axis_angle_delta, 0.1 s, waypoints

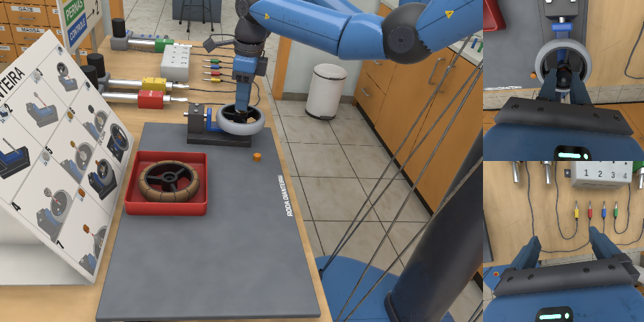R 474 -430 162, 40 -22 -89, 10 -96 28, 94. L 499 -161 116, 0 0 -100, -27 -96 0, 29. Camera 617 651 532, -13 -80 -59, -99 9 10

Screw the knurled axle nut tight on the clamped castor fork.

right position: 0.0 0.0 0.0; rotation: 0.54 0.74 0.39 0.8
left position: 0.0 0.0 0.1; rotation: 0.00 0.00 -1.00 11.2; gripper: 3.8
